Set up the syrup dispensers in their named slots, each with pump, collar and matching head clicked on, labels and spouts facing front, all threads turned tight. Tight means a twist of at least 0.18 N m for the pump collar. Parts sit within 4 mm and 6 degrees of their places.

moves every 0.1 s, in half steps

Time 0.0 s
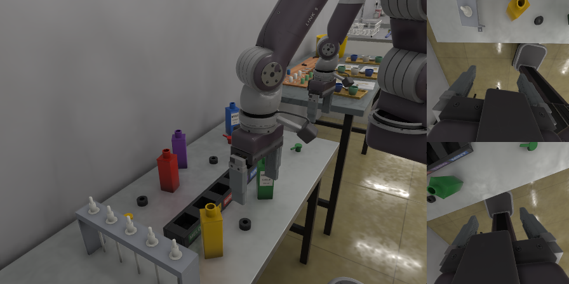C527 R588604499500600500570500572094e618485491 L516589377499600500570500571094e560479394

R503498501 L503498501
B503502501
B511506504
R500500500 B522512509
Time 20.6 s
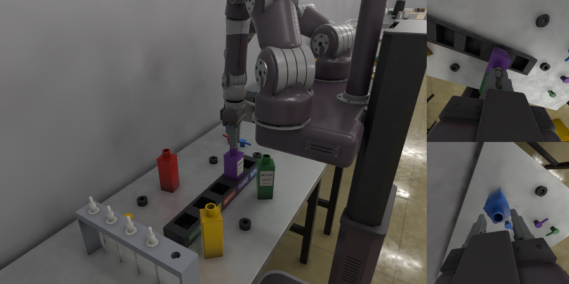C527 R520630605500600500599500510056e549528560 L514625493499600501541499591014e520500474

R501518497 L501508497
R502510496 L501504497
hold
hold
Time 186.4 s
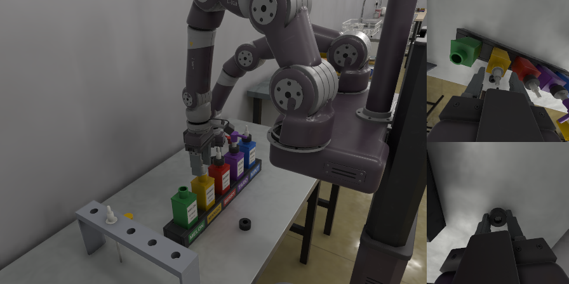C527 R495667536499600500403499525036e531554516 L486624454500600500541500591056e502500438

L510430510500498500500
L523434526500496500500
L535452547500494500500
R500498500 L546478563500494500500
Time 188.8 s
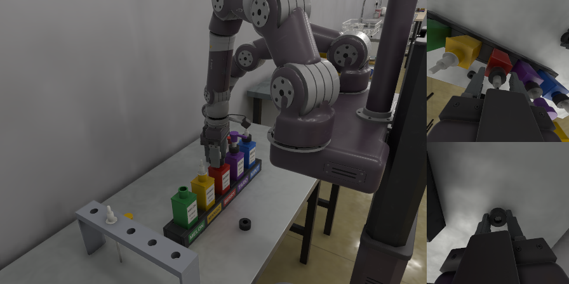C527 R495667537499600500403499525036e531554516 L500631473500600501535500594056e512507453

L501498497501500502460
L502498499500500500460
L502498499500500500490
L502498499500506500490
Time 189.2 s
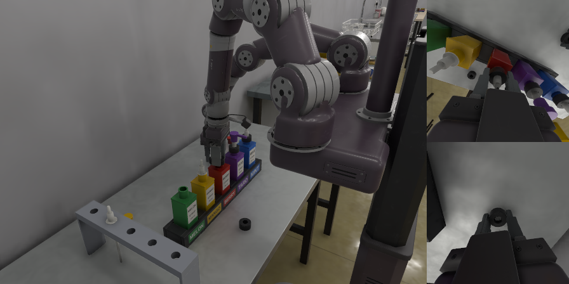C527 R495667537499600500403499525036e531554516 L500631473499600501535500594037e512507453

L502498499500540500490
L502498499500576500500
L499500498500598500500
L501500497500596500500
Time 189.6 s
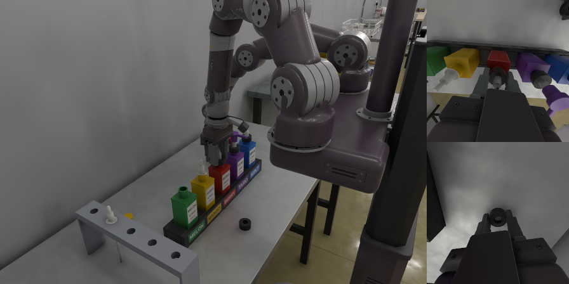C527 R495667537499600500403499525036e531554516 L500631474499600501572500569037e512507453

L501500497500568500500
L501498494500538500500
hold
L499498496498506501500
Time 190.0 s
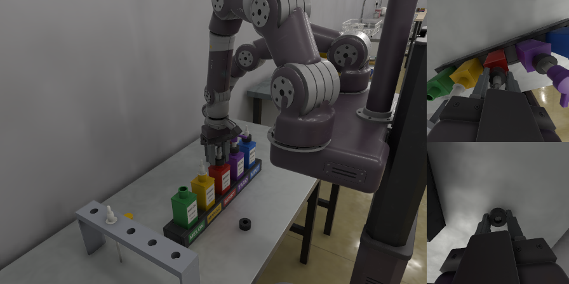C527 R495667537499600500403499525036e531554516 L500631474500600501590500543037e512507453

hold
hold
L501498497500502500519
hold
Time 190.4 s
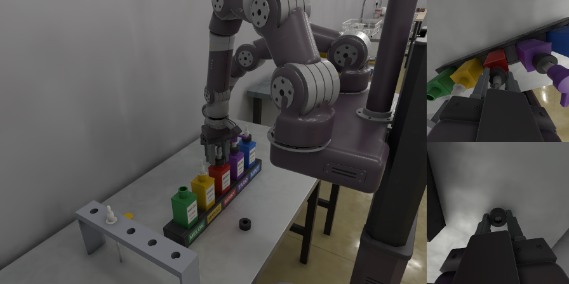C527 R495667537499600500403499525036e531554516 L500631473500600501591500542042e512507453

hold
hold
R502494499 L502496499
R501476497500496500500 L501478497
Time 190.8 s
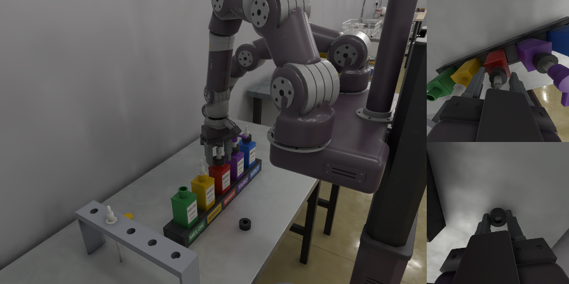C527 R495667537499600500403499525036e531554516 L500630473500600501591500541056e512506453

R499454496500494500500 L501456497
R497432485500486500500 L497436492500496500500
R491420472500478500500 L494426487500494500500
R480414458501470497500 L484428480500494500500
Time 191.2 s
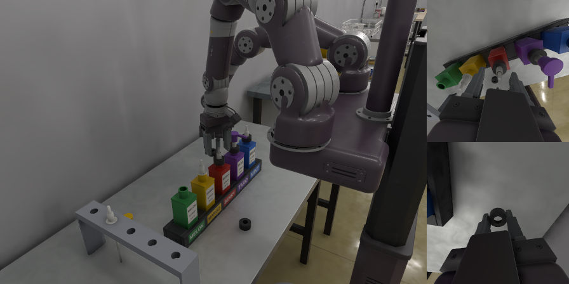C527 R494655534499600500401499515036e530541514 L499618472500600501590500543056e514497446

R473418443501466497500 L471440469498492501500
R471428433499464498500 L457454455498490501500
R471438430497462499500 L444462444500488500500
R472446427500460500500 L435474433500486500500
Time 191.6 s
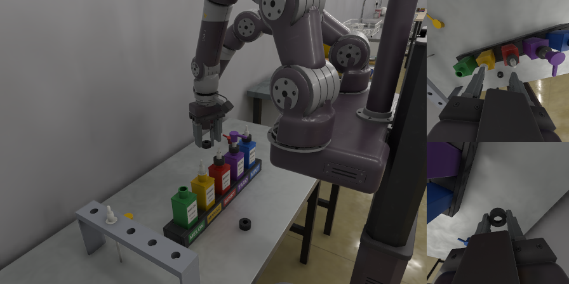C527 R488639521500600500401500489036e528527505 L490608464499600502587500549056e512489436

R473452426500462500500 L427484426498484501500
R476456427499462498500 L423492424498482501500
R479458427497462499500 L423498424498480501500
R484460428498462501500 L423500424498480501500
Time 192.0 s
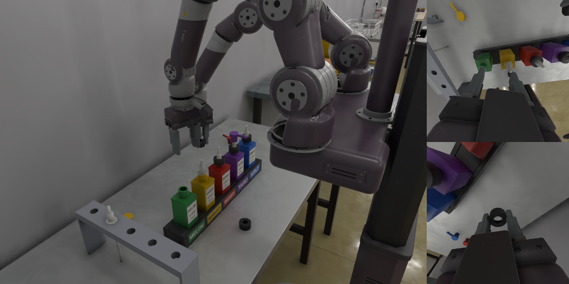C527 R484631507500600501406500465036e527520495 L476605450500600502581499558056e504488427

R489460427498462501500 L422500422498482501500
R492458425499462498500 L422500422498482501500
R497458425499462498500 L425500423498480501500
R501458424500462500500 L423500424498482501500
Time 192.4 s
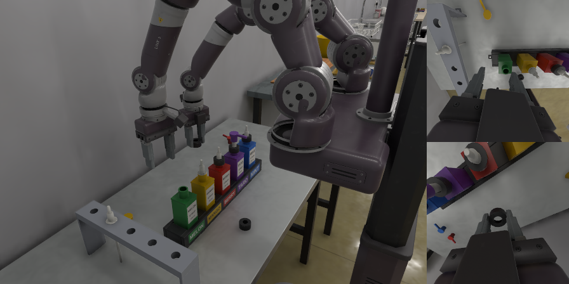C527 R481622490500600500422500438036e528513485 L458606432500600502571499570056e495490417

R506456421500462500500 L422500422497482502500
R509456418499462498500 L423502424497484502500
R513454413497462499500 L422506425499484503500
R519456407497462499500 L426512427499486503500
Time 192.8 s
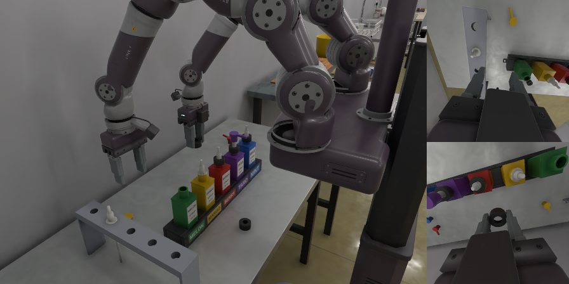C527 R482613472499600501442500419036e531506474 L441606416500600501562499578056e486495408

R522460405499466498500 L432518433498488501500
R523474416499472498500 L453528452498492501500
R518490431500480500500 L472536473498494501500
R514508461498488501500 L488532489
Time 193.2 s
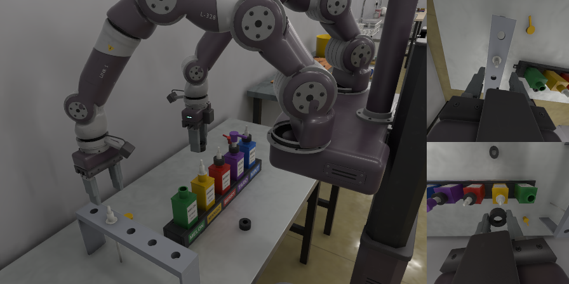C527 R486607454500600501460501408036e535502465 L430612405500600501557499582056e478503403

R508518487 L499522498
R504516499 L503510501499500503500
R503508501500500500500
R504504499
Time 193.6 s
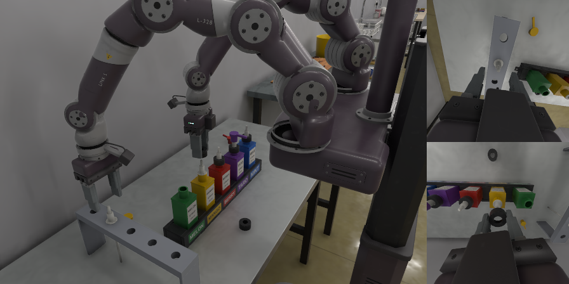C527 R487610453500600500463500407036e534504464 L430615405499600501557500582056e477505403

L503498501
R503500501
hold
hold
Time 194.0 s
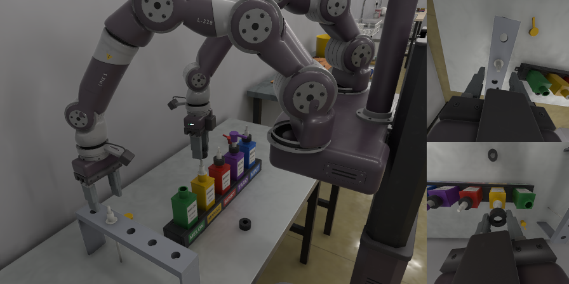C527 R487611453500600500463500407036e534504463 L430615405499600501557500582056e477505403

hold
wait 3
R504498502 L506496501
hold
hold
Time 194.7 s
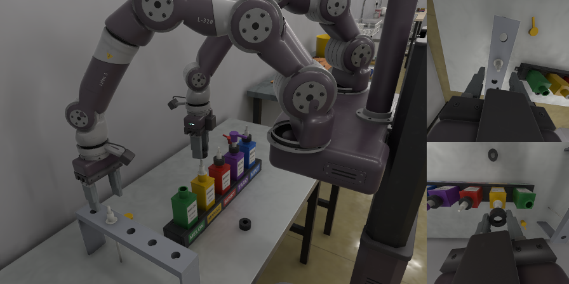C527 R487611453500600500463500407036e534504464 L430615405499600501557500582056e477505403

hold
R503506501
R503514501
R503522501
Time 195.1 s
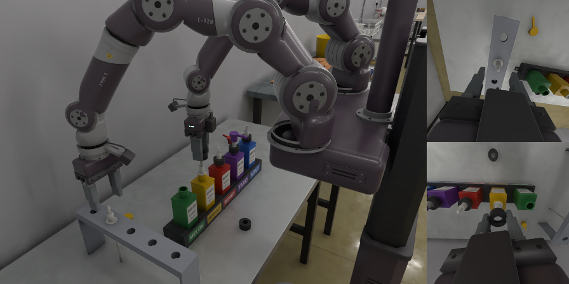C527 R487613453500600500463500407036e534505463 L430615405499600501557500582056e477505403

R502528499
R503532501
R503532501
R503528501
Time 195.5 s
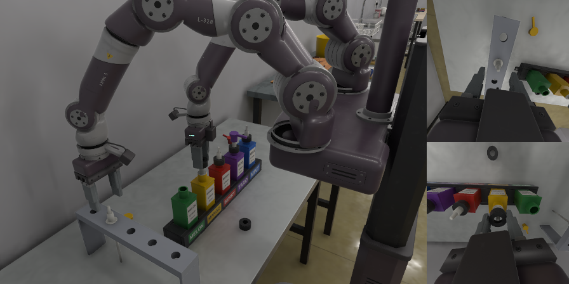C527 R487619453500600500463500407036e531510463 L430615405499600501557500582056e477505403

R503520501
R503514501
R503510501
R503508501
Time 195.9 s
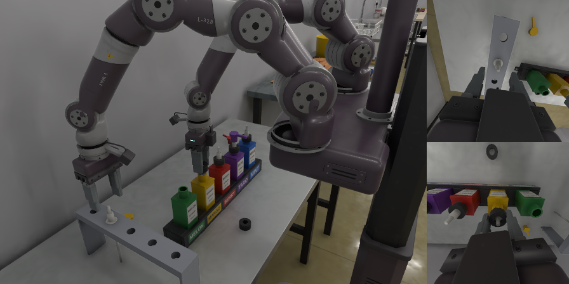C527 R487623453500600500463500407036e530512463 L430615405499600501557500582056e477505403

R503508501
R503508501
R503508501
R503506501
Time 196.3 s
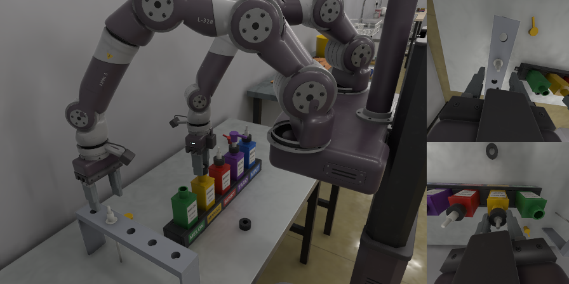C527 R487625453500600500463500407036e529514462 L430615405499600501557500582056e477505403

R503504501
hold
hold
hold
R503506501
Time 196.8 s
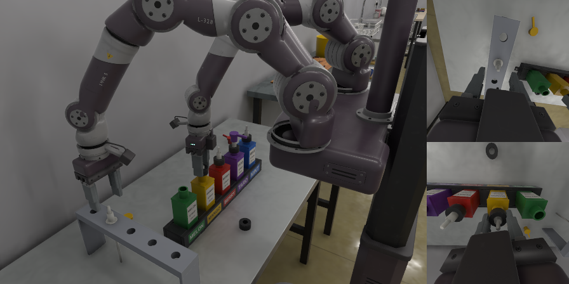C527 R487626453500600500463500407036e529514462 L430615405499600501557500582056e477505403

R503512501
R503512501
R503506501500508500500
R504502502500544500500
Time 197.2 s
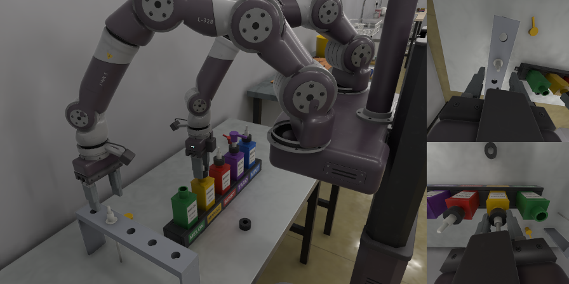C527 R487628453500600500457500410036e528516462 L430615405499600501557500582056e477505403

R504502502500584500500
R504504502500606500500
R504502502500610500500
R506502501500610500500
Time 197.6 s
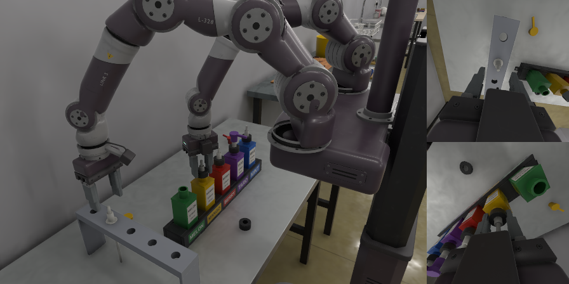C527 R487628453500600500411499453036e529516463 L430615405499600501557500582056e477505403

R504502499500610500500
R504502499500610500500
R504502499500612500500
R503502501500612500500
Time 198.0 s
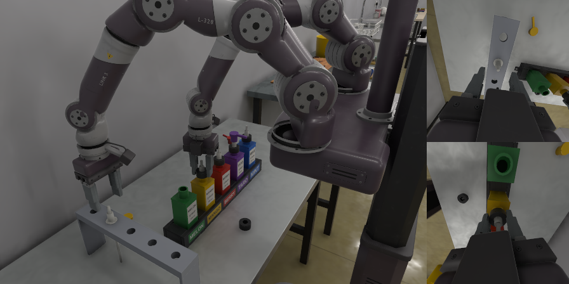C527 R487628453499600500409499541036e529516462 L430615405499600501557500582056e477505403

R503502501500610500500
R503502501500610500500
R503504501500610500500
R503504501500610500500
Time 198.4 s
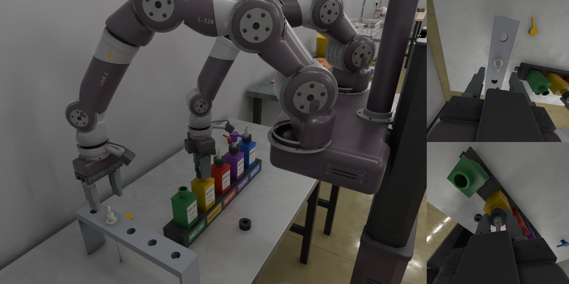C527 R488628453500600500465500594036e529516462 L430615405499600501557500582056e477505403

R503504501500610500500
R503504501500610500500
R503504501500610500500
R502504499500610500500
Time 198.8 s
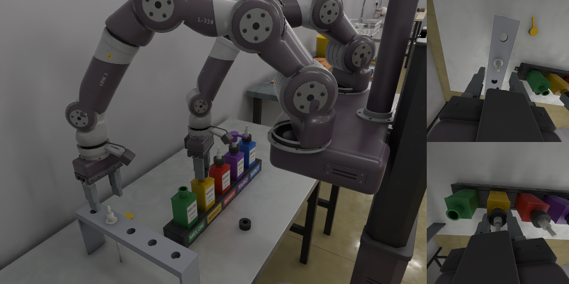C527 R487628452500600500543500590036e529516462 L430615405499600501557500582056e477505403

R502504499500612500500
R501504502500610500500
R501504502500610500500
R501504502501612502500
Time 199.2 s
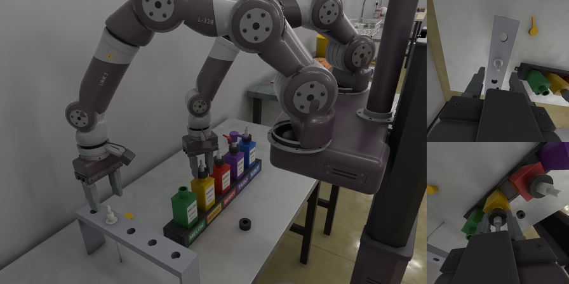C527 R487628452500600500595500532036e528516462 L430615405499600501557500582056e477505403

R501504502501610502500
R501504502501610502500
R501504502501610502500
R502504503501610502500
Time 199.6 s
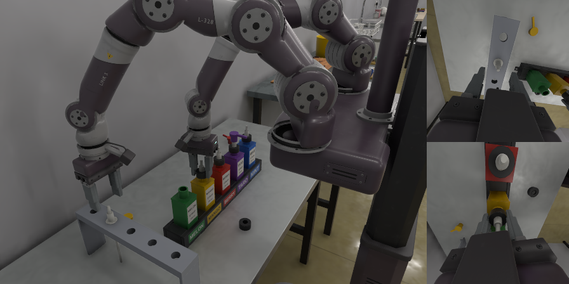C527 R487629452500600500589500455036e528517462 L430615405499600501557500582056e477505403

R502504503501604502500
R502502503501566502500
R502502503501526502500
hold
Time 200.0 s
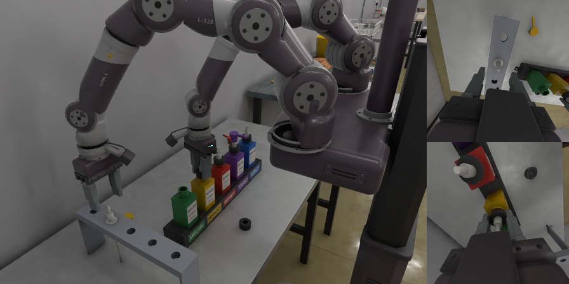C527 R487629452500600500565500424036e528517462 L430615405499600501557500582056e477505403

hold
R502502503500500500513
hold
hold
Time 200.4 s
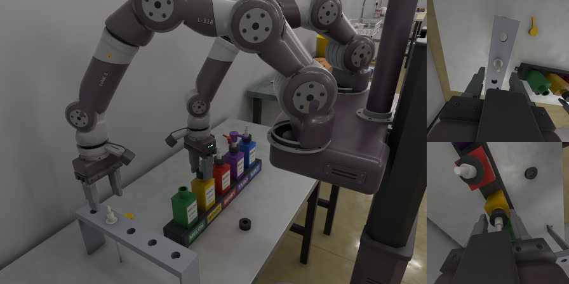C527 R487629453500600500565499424049e528517462 L430615405499600501557500582056e477505403

R503500501501500502500
R504498499501492502500
R504498499500454500500
R504498499500414500500
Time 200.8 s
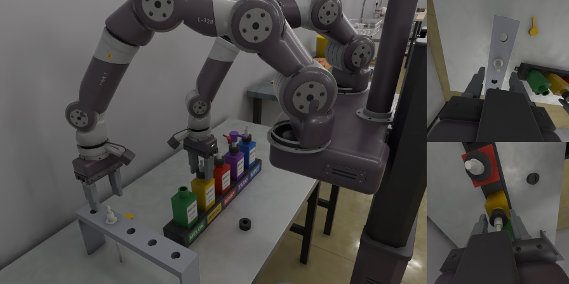C527 R487629452500600500575500433049e528517462 L430615405499600501557500582056e477505403

R504498499500394500500
R504498499500388500500
R503498501500388500500
R503498501498388501500
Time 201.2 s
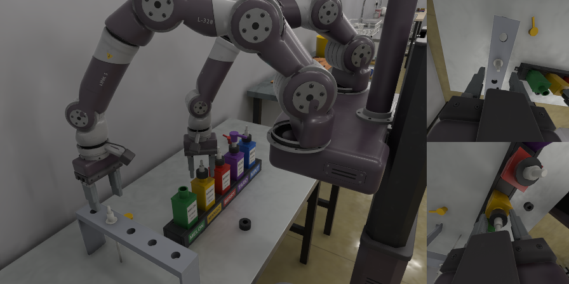C527 R487629452500600500600500507049e528517462 L430615405499600501557500582056e477505403

R504498502500388500500
R504498502500388500500
R503496501500390500500
R503496501500390500500
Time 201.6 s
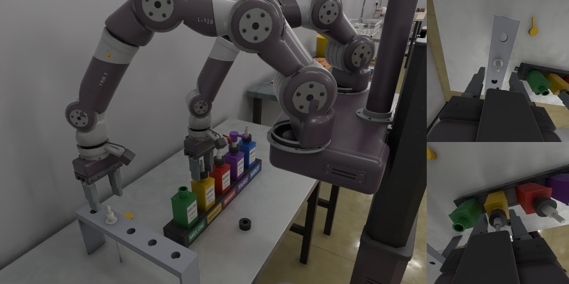C527 R487629452500600500563500577049e528516462 L430615405499600501557500582056e477505403

R504498502500388500500
R504498502500388500500
R504498502500388500500
R503498501500388500500
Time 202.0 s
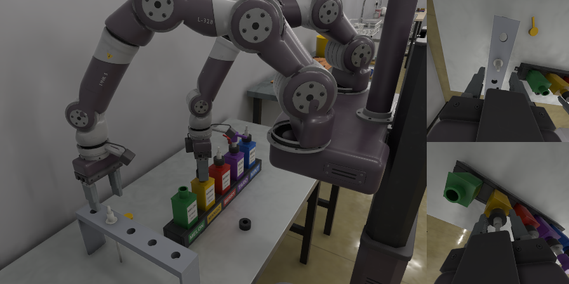C527 R488629453500600500477500597049e529516462 L430615405499600501557500582056e477505403

R501498502500388500500
R501498502500388500500
R501498502500388500500
R503498501500388500500
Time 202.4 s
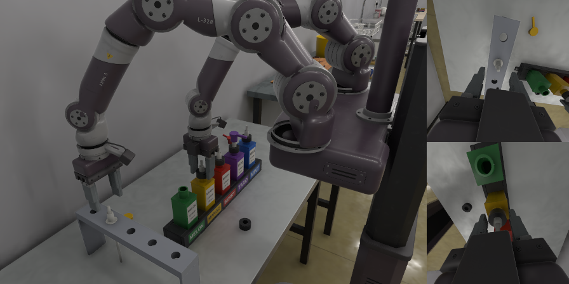C527 R487629453500600500413500549049e528516462 L430615405499600501557500582056e477505403

R503498501500388500500
R503498501500390500500
R501498502500390500500
R501498502500396500500
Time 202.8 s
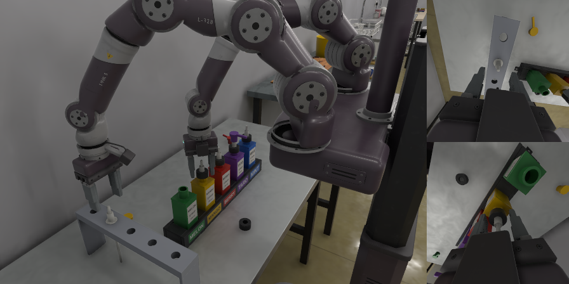C527 R487629453500600500404500471049e528516462 L430615405499600501557500582056e477505403

R503498501500432500500
R503498501
hold
R503498501498500501460
